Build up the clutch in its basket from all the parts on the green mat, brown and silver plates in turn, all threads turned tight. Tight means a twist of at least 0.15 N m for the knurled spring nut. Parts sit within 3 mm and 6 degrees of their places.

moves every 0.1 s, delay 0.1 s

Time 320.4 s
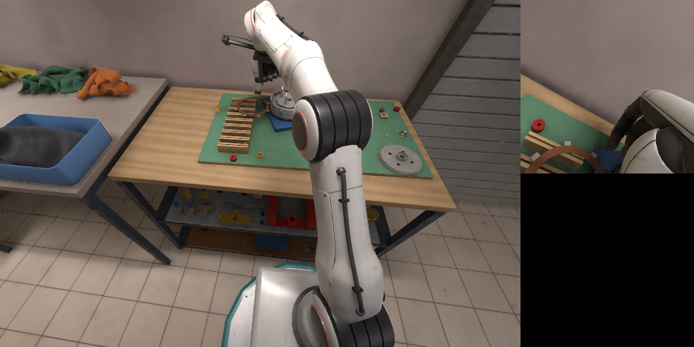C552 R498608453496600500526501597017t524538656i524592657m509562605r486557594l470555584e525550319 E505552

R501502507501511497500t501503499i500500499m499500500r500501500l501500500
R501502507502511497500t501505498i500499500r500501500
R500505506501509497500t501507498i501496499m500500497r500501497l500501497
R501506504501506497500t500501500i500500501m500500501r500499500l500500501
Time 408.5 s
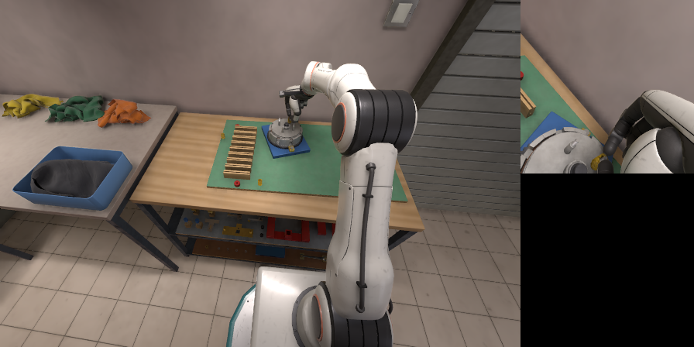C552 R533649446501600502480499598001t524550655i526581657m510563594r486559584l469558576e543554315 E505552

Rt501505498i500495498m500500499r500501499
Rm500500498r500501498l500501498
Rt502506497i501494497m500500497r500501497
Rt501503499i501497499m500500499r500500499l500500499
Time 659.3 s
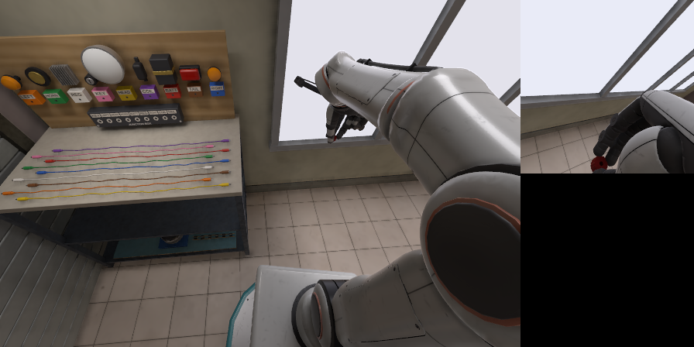C552 R559618383502600502571497571015t520544678i534581678m509579678r486561579l469560572e537528251 E505552

B447508514
B445508514
B443508514
B441509515
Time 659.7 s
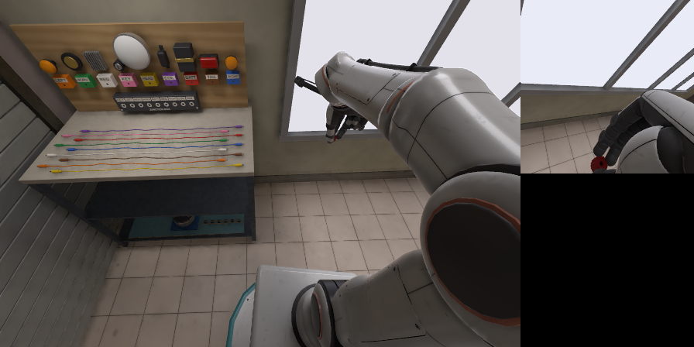C552 R561620383502600502572497570015t520544678i534581678m509579678r486561579l469560572e538530254 E505552

B438510516
B437510517
B435509517
B433509518
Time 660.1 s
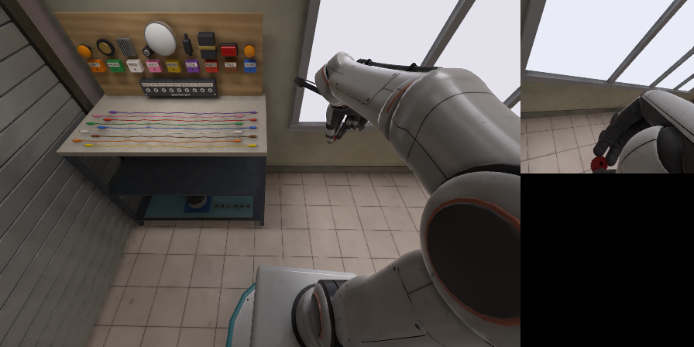C551 R561619386502600502570497571015t520544678i534581678m509579678r486561579l469560572e541529257 E505552

B432510518
B430511518
B429511518
B428511519
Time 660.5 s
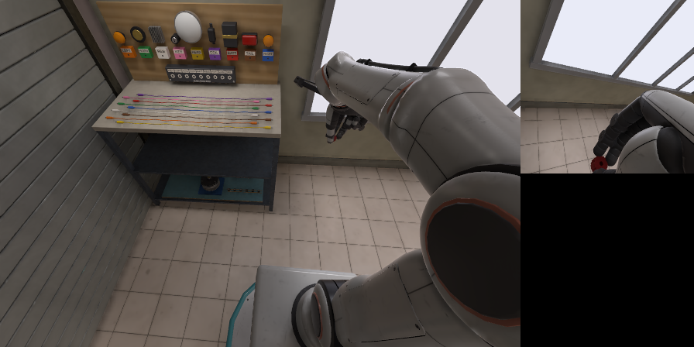C552 R564623385502600502570497571015t520544678i534581678m509579678r486561579l469560572e544534256 E505552

B427511519
B426511519
B426510519
B426511520
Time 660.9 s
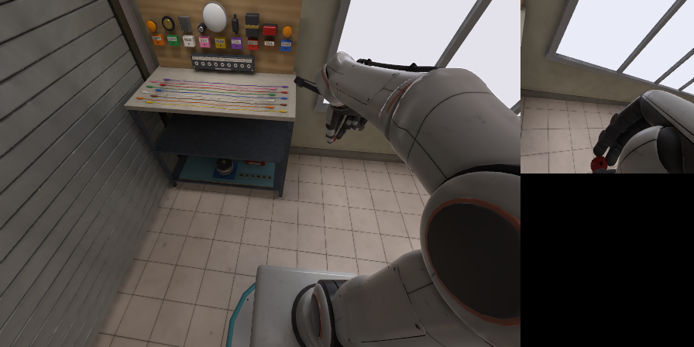C552 R560619382502600502570497571015t520544678i534581678m509579678r486561579l469560572e540530253 E505552

B426511519
B425511519
B426511519
B426511520
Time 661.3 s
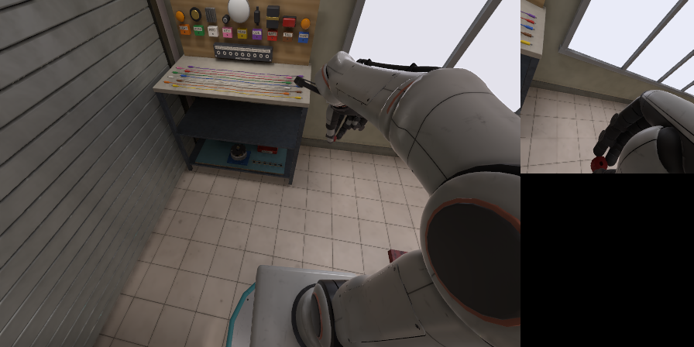C552 R558620380502600502570497571015t520544678i534581678m509579678r486561579l469560572e537530247 E505552

B426511519
B427510519
B429510518
B430510518
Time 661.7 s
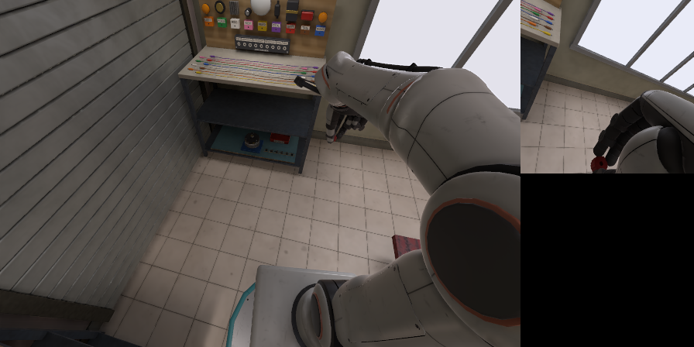C552 R559619387502600502570497571015t520544678i534581678m509579678r486561579l469560572e539529258 E505552

B431511518
B433510518
B434510518
B435510517
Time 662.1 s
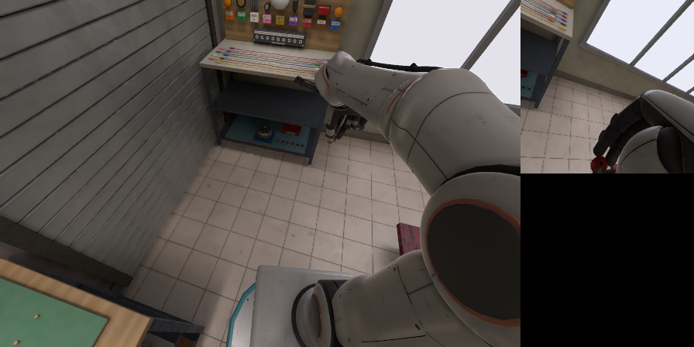C551 R558613384502600502569497573015t520544678i534581678m509579678r486561579l469560572e540524251 E505552

B437510516
B440509515
B441508515
B444508515
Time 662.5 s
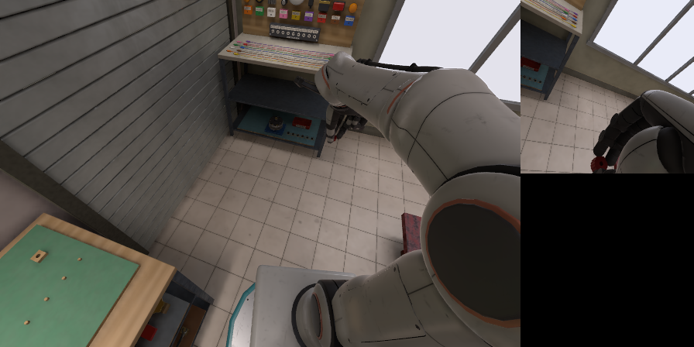C552 R560619385502600502571497571015t520544678i534581678m509579678r486561579l469560572e539530253 E505552

B447508514
B449508513
B451508513
B454507512
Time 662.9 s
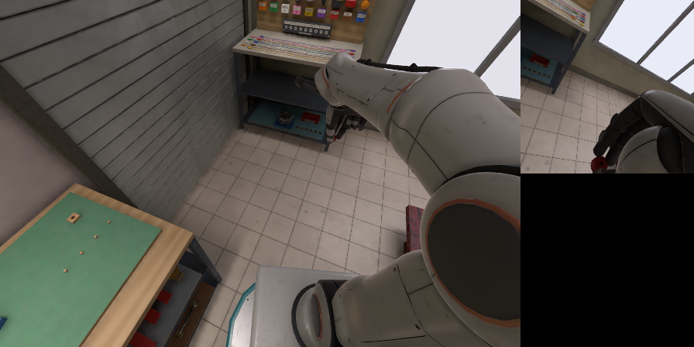C552 R563620383502600502571497571015t520544678i534581678m509579678r486561579l469560572e542530254 E505552

B458506511
B461506510
B464506509
B466505509
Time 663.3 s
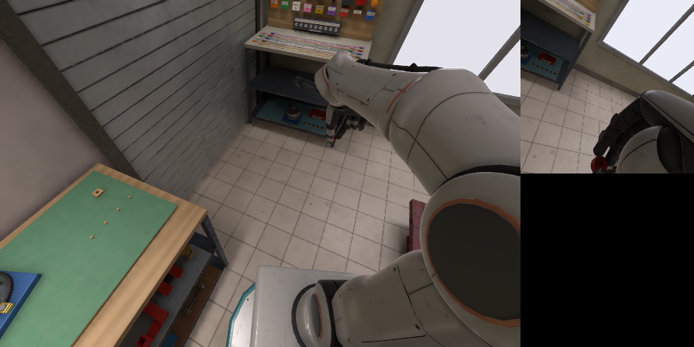C552 R559619386502600502570497571015t520544678i534581678m509579678r486561579l469560572e538530255 E505552

B470505508
B474504507
B477504506
B480503505
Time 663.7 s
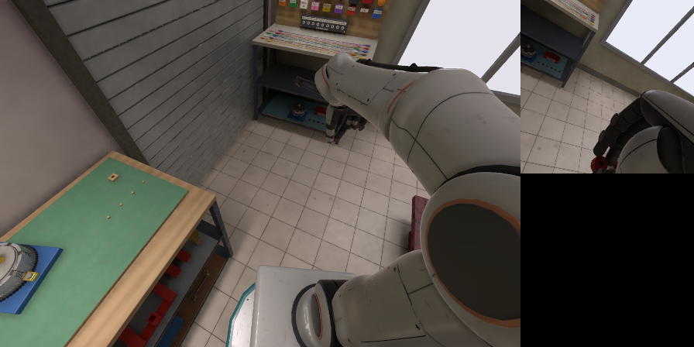C552 R562619386502600502570497571015t520544678i534581678m509579678r486561579l469560572e542530256 E505552

B484503504
B488502504
B491501503
B495501501
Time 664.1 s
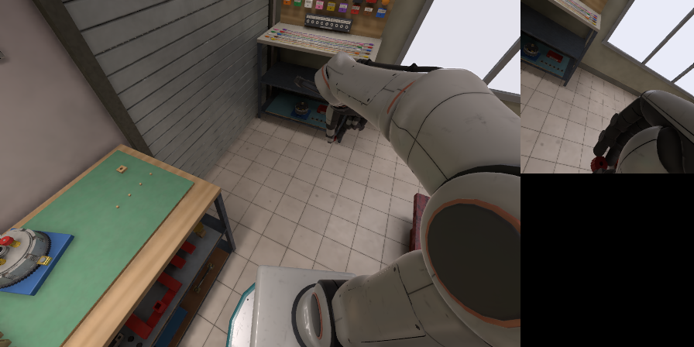C552 R559617384502600502571497570015t520544678i534581678m509579678r486561579l469560572e538527256 E505552

B498501501
B500502505
B500504512
B500507520
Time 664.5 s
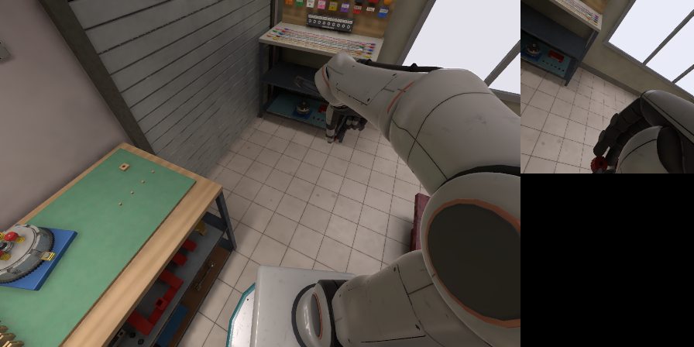C552 R563621387502600502570497571015t520544678i534581678m509579678r486561579l469560572e542531258 E505552

B500509529
B501512537
B501515544
B500517551
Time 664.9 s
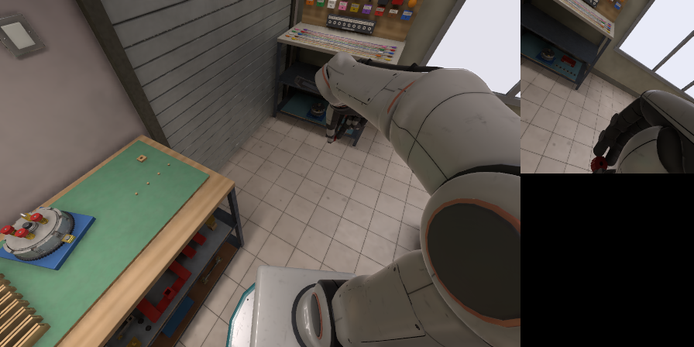C552 R557621389502600502569497573015t520544678i534581678m509579678r486561579l469560572e539532260 E505552

B500519557
B500521562
B500522567
B500523572
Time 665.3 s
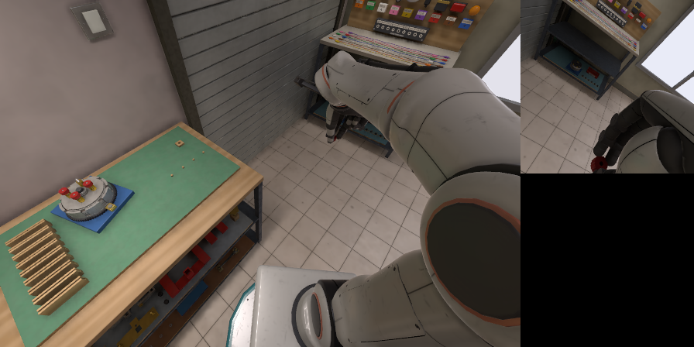C552 R553620387502600502567497574015t520544678i534581678m509579678r486561579l469560572e536531258 E505552

B500525576
B499526578
B499527579
B500527581
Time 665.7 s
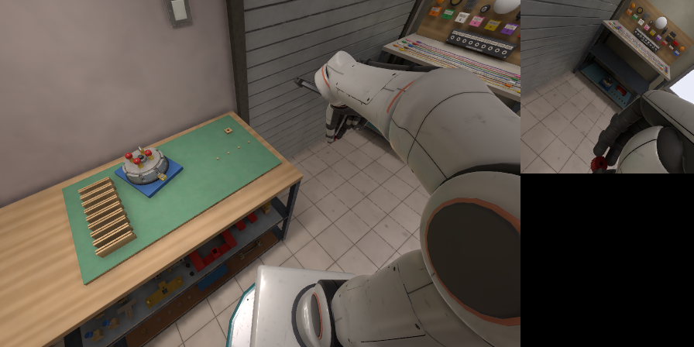C552 R551616383502600502566497575015t520544678i534581678m509579678r486561579l469560572e536526254 E505552

B500527581
B500526580
B499526579
B499525577
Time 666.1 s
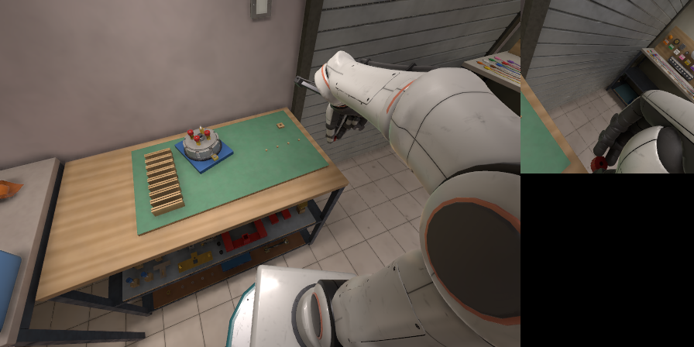C552 R549618383502600502566497575015t520544678i534581678m509579678r486561579l469560572e535528253 E505552

B500524572
B500523569
B500521564
B500519559
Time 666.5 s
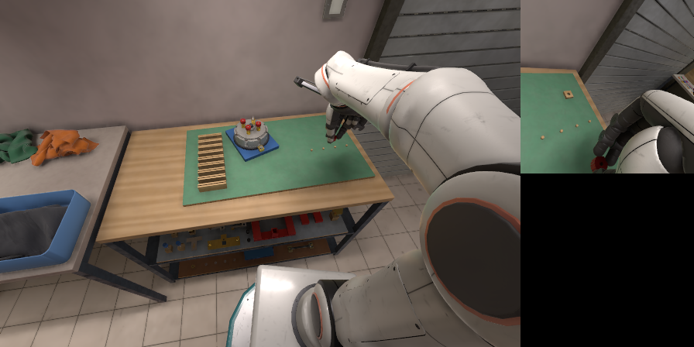C552 R552619388503600502568497573015t520544678i534581678m509579678r486561579l469560572e535530259 E505552

B500518553
B500516547
B501513540
B501510532
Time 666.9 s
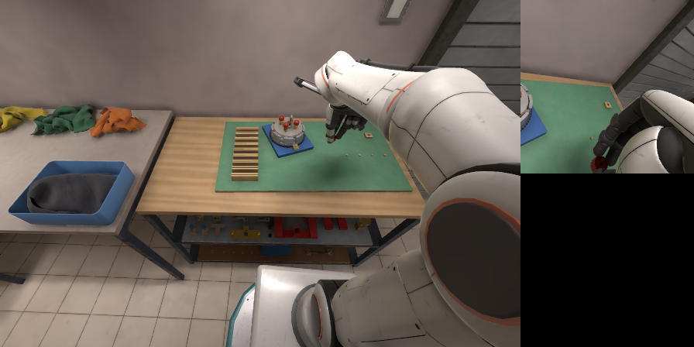C552 R558618390503600502568497573015t520544678i534581678m509579678r486561579l469560572e541528261 E505552

B500508523
B500505516
B500502508
R501499500501499501500
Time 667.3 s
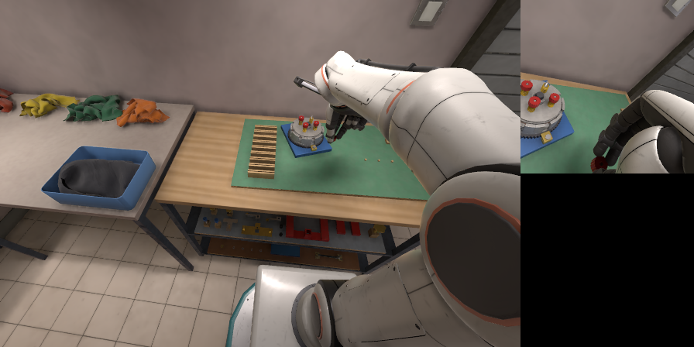C552 R561618387503600502570497571015t520544678i534581678m509579678r486561579l469560572e541528258 E505552

hold
R501499499
hold
hold
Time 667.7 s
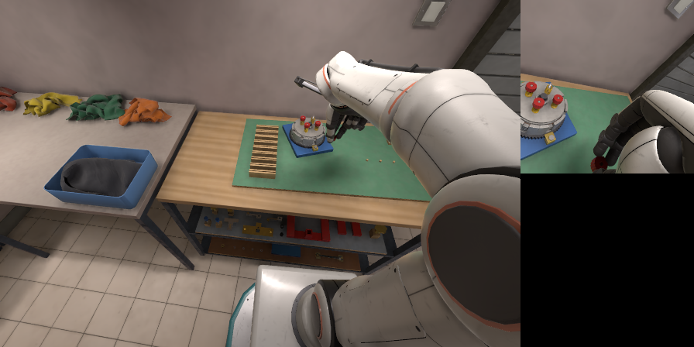C552 R563617387502600503570497571015t520544678i534581678m509579678r486561579l469560572e542528258 E505552

R500501504500499500500
R500502510500497500500
R500504518500494500500
R499505525500492500500
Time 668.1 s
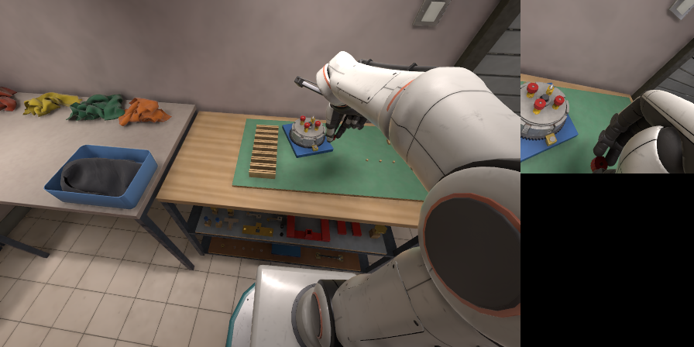C552 R563618390502600502568497573015t520544678i534581678m509579678r486561579l469560572e542528262 E505552

R498507532500491500500
R498508536501489500500
R499509538501488500500
R499509538501488500500
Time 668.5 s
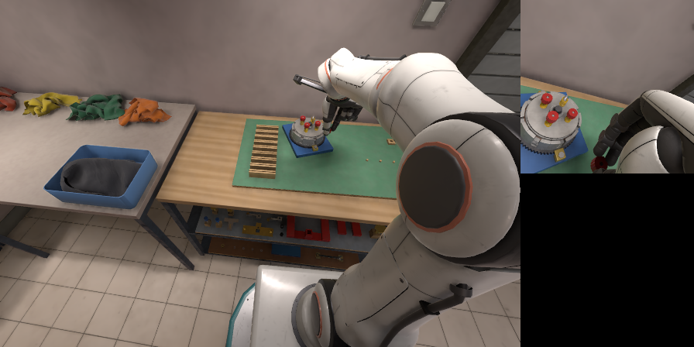C552 R562622405502600502556498583015t520544678i534581678m509579678r486561579l469560572e543530276 E505552

R499508538502489500500
R499508538502489501500
R499508538502488501500
R499508538502488500500
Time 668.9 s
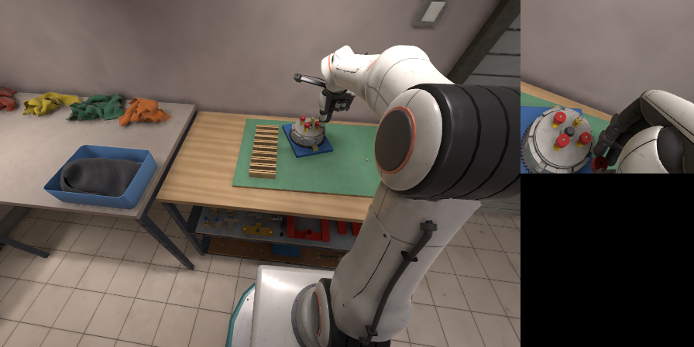C552 R561626420501600501542498591015t520544678i534581678m509579678r486561579l469560572e544533287 E505552

R498508538502489500500
R498508538501489500500
R499508533501490500500
R499509527502492501500
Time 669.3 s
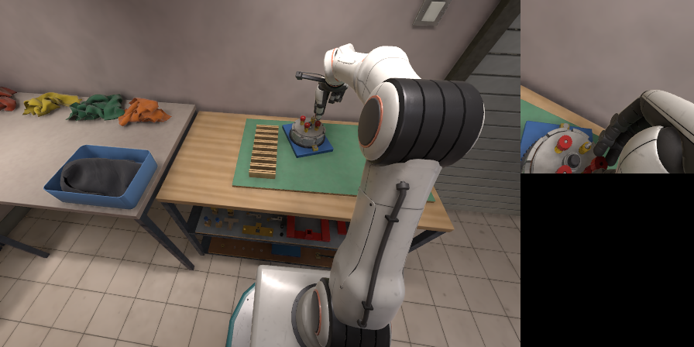C552 R560631439501600501523499597015t520544678i534581678m509579678r486561579l469560572e547543305 E505552

R500509518502494501500
R500508511502496500500
R499505504
R499503500
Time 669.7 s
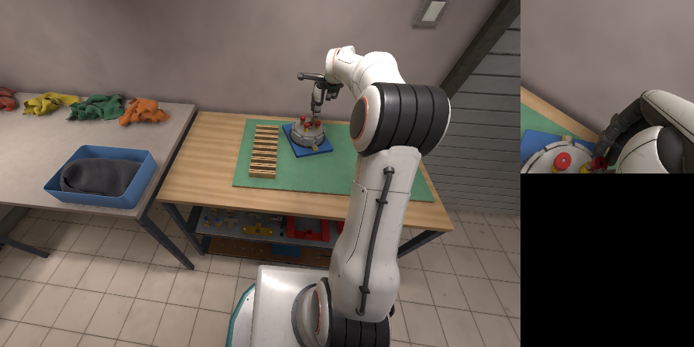C552 R560635446501600502516498599015t520544678i534581678m509579678r486561579l469560572e548546311 E505552

R500501499
hold
hold
hold
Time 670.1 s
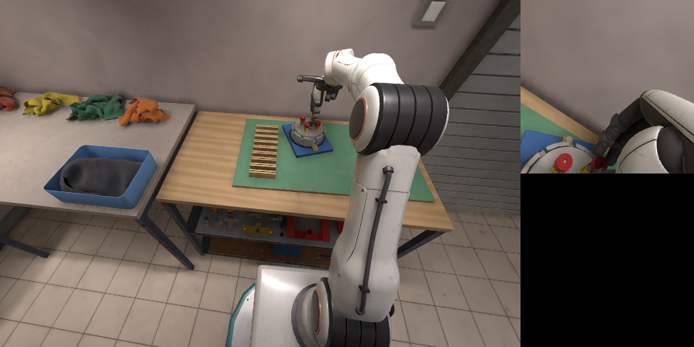C552 R559636446501600503516497599015t520544678i534581678m509579678r486561579l469560572e548546311 E505552

R500499499
hold
R500499498
hold
R500499498
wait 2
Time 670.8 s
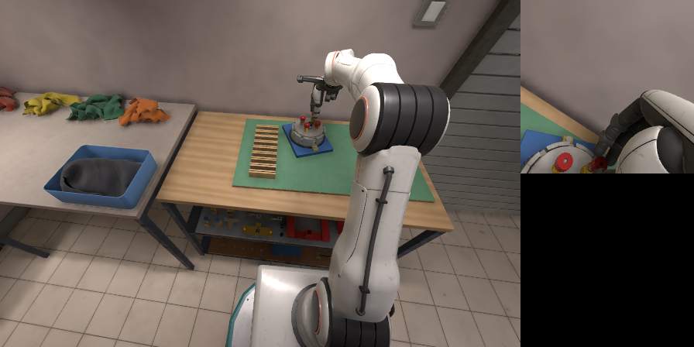C552 R559636446501600503516497599015t520544678i534581678m509579678r486561579l469560572e548546310 E505552

R500500500
R500502500
R500503501
R500504501
R500504501
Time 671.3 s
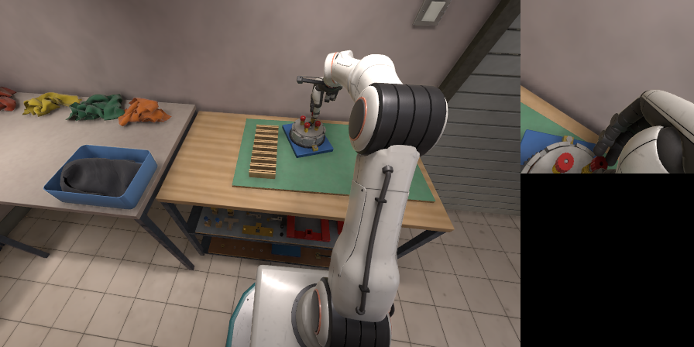C552 R559637447501600503516497599015t520544678i534581678m509579678r486561579l469560572e548547311 E505552

R500504500
R501503499
R501502499
R501502499
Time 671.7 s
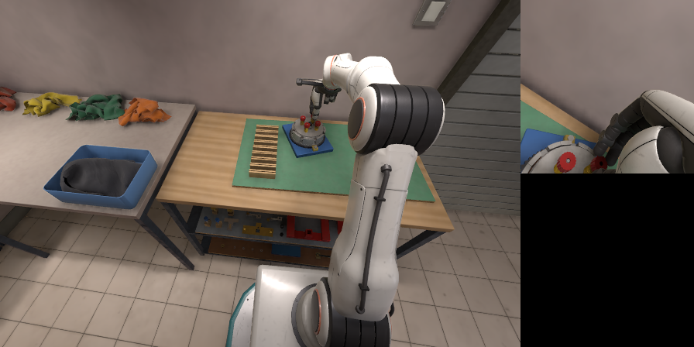C552 R559639447501600503516497599015t520544678i534581678m509579678r486561579l469560572e548547312 E505552

R500503499
R500502499
R500503499
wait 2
Rt500508498i499496499m500496498
Rt500501500i500500501m500499500
Rt500499500i500501500m500501500
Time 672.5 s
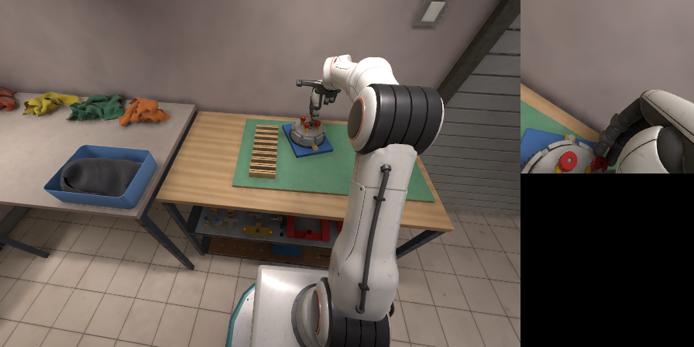C552 R559640447501600503516497599016t520543678i534581678m509579678r486561579l469560572e548547312 E505552

Rt500499500i500502500m500502500
Rt500499500i500502499m500503500
Rt500498500i500503500m500503500
Rt501496499i500507500m500510500r500498505l501497503
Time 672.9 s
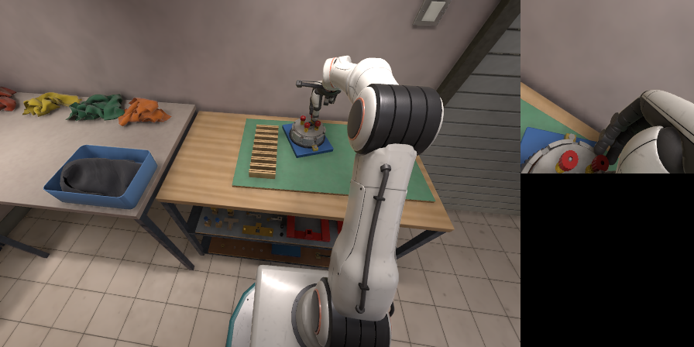C552 R559641447501600503516497599020t520541678i534584678m509582678r486561579l469560572e548548312 E505552

Rt501499499i500506500l500498504
Rt501502499m500505500r500498510l501497508
Rr500498507l501500505
Rr500500505l501500503
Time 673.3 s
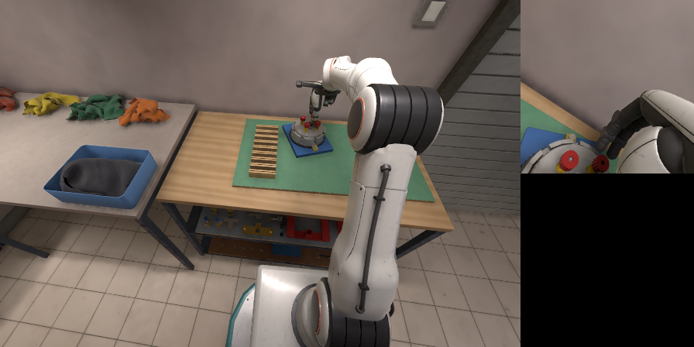C552 R559641447501600503516497599028t521541677i534590678m509590678r486558588l469556579e548547312 E505552

Rt500501500r500500503l500500502
Rr500500503l500500502
Rl500500502
Rr500499502l501500502
R500497499
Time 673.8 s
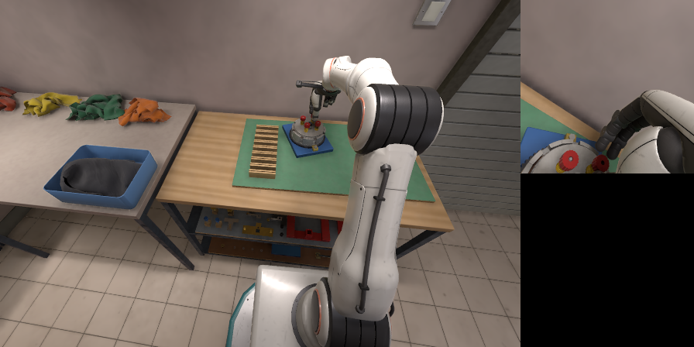C552 R559641447501600503516497599027t521542677i534590678m509590678r486557593l469556583e548547312 E505552

R500493499l501499501
R500489500l500499501
R500486502502500500500
R498487505505500500500
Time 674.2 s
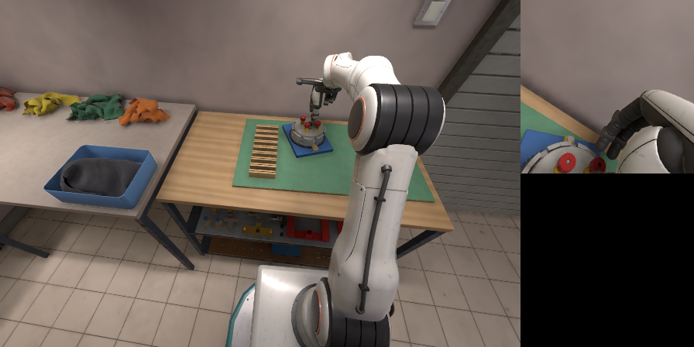C552 R559637447501600504516496599027t521542677i534590678m509590678r486557594l469555584e548547311 E505552

R495490508508500499500
R495494509508500499500
R496496508507500499500
R498500505505500499500
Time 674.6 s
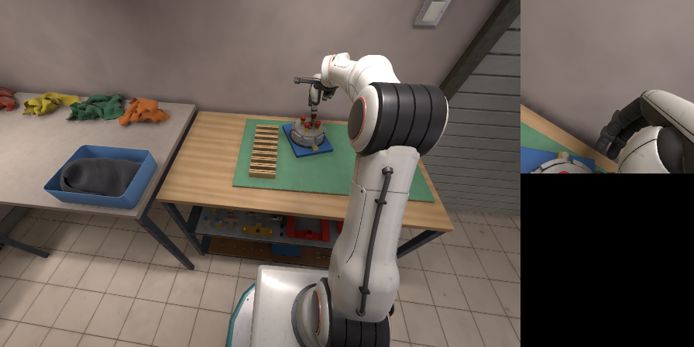C552 R557634452502599514516486598027t521542677i534590678m509590678r486557594l469555584e547546310 E505552

R499508501
R501510502501500500500
R503505506
R506504506t501500500
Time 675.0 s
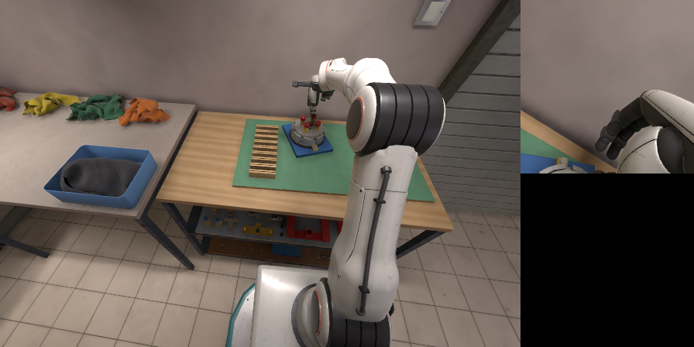C552 R557636454503598517515483597026t521543677i534590678m509590678r486557594l469555584e547547312 E505552

R510504504
R513504500
R514503496
R511500491
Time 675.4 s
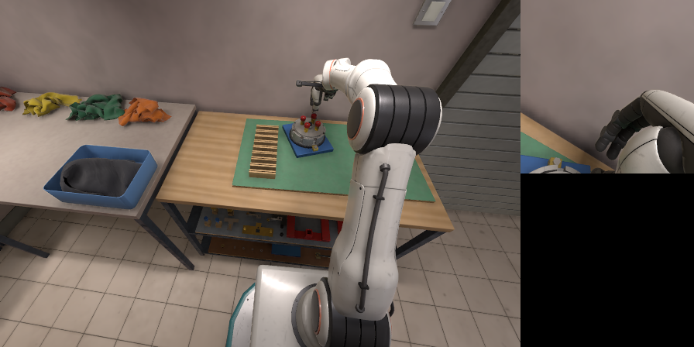C552 R561637455503599517515483597023t523546676i534590678m509590678r486557594l469555584e549548313 E505552

R507500488t498495501
R502500487t497493501
R497500487t498491502
R492501490t500492502
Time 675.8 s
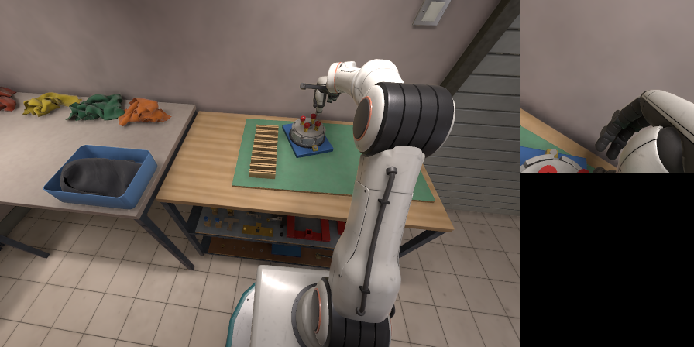C552 R563637450503598518515482597025t519544676i534590678m509590678r486557594l469555584e549545309 E505552

R489500494t501494501
R488500498t502496501
R487501502t503497501
R489498506t504498501
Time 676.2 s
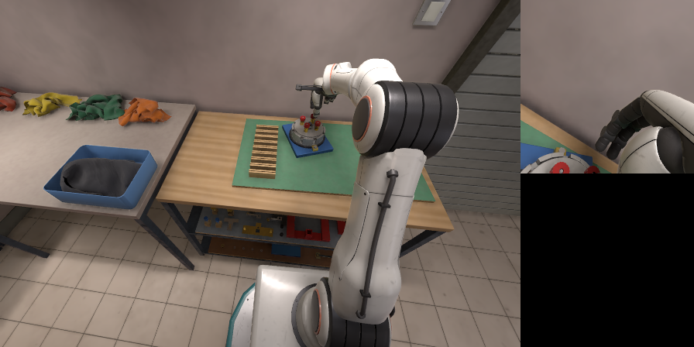C552 R558636450503598517515482597030t518539677i534590678m509590678r486557594l469555584e547544308 E505552

R493494509t505500500
R498492508t504502500
R501493504t504506499
R502499501t501507499
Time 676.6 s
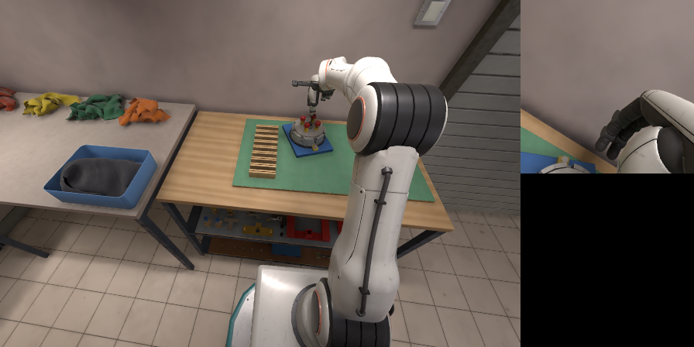C552 R556634453503599517515483597031t523538678i534590678m509590678r486557594l469555584e547546310 E505552

R502507499t499503499
R501508501
R503504505t498500500
R506504507
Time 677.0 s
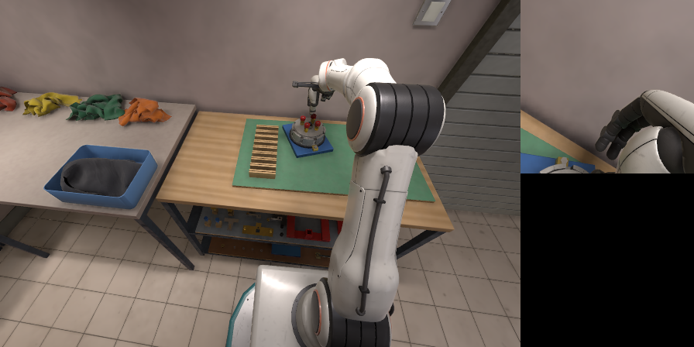C552 R557636454503598517515483597026t522543676i534590678m509590678r486557594l469555584e547547312 E505552

R510504505
R513503500
R513501495
R511500491t498497501
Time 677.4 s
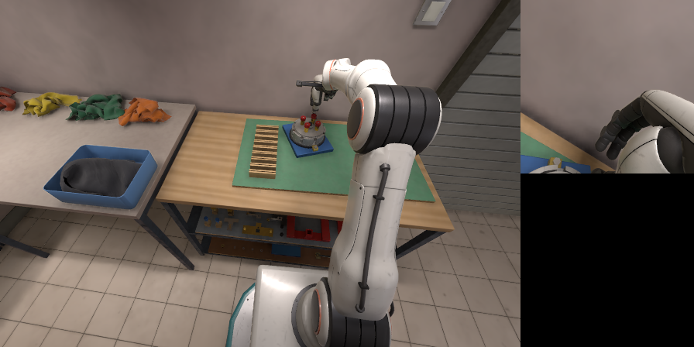C552 R562637455503599517515483597023t523546676i534590678m509590678r486557594l469555584e549548312 E505552

R507500488
R502500487t497493501
R497500488t499492501
R492500491t500494501
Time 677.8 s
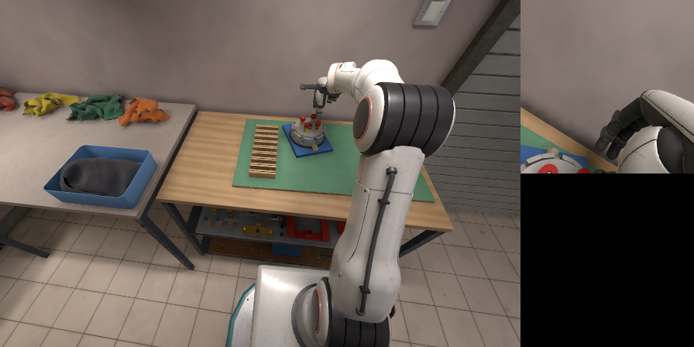C552 R563637451503598518515482597025t519544676i534590678m509590678r486557594l469555584e549545309 E505552

R489500494
R488500498t502497501
R487500502t504498501
R489498506
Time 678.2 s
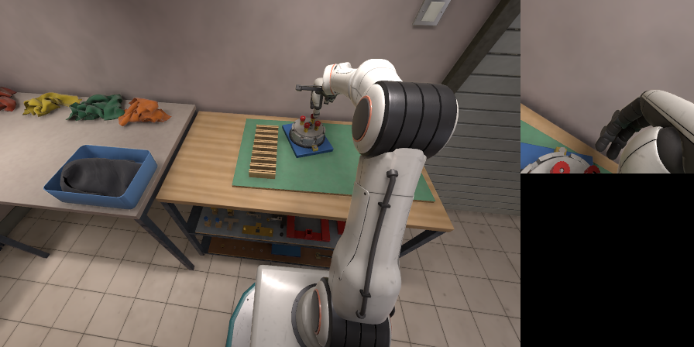C552 R558636450503598517515483597029t518539677i534590678m509590678r486557594l469555584e547544308 E505552

R493494510t505500500
R498492509t504502500
R501493504t504506499
R502498501t502510499
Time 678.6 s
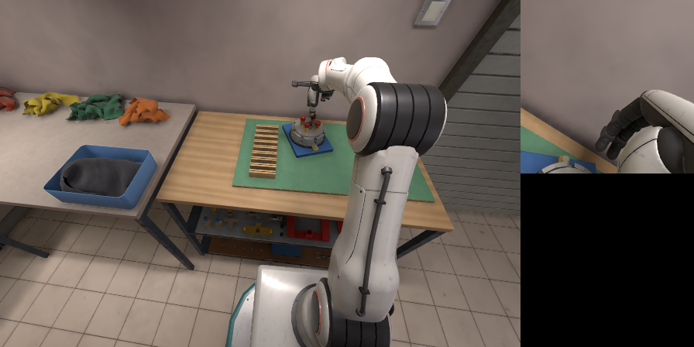C552 R557635453503599517515483597030t523539677i534590678m509590678r486557594l469555584e547546310 E505552

R502507499t499504499
R502509502
R503505505t498499500
R506505507
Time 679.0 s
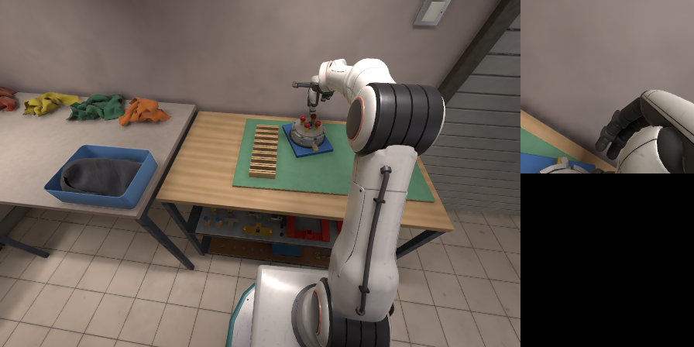C552 R557636454503598517515483597025t522544676i534590678m509590678r486557594l469555584e547547312 E505552

R510504505
R513504500t499498501
R513501495t498496501
R510500491
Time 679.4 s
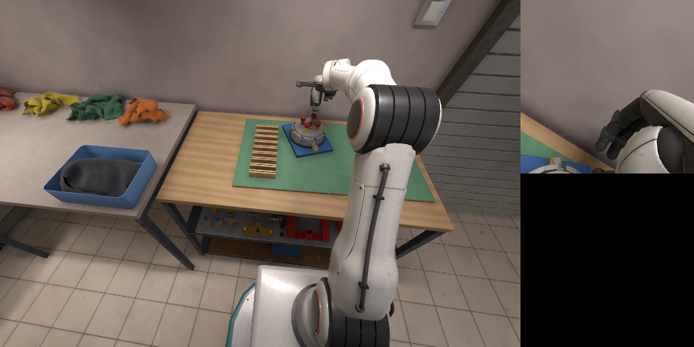C552 R562637455503599517515483597022t523547676i534590678m509590678r486557594l469555584e549548312 E505552

R507500488t497493501
R503501487
R497501488t499491502
R495501491t501494501
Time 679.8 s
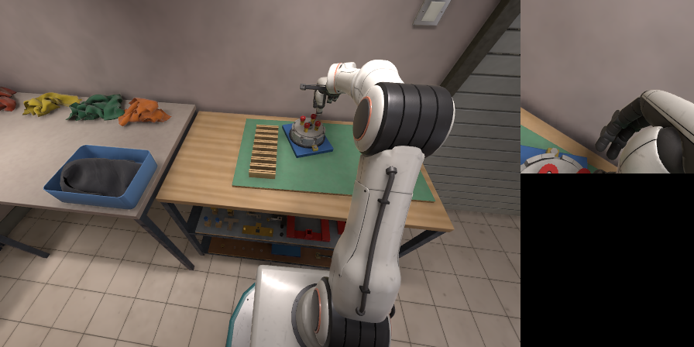C552 R563637451503598518515482597025t519544676i534590678m509590678r486557594l469555584e549545309 E505552

hold
Rt503496501
hold
Rt503497501
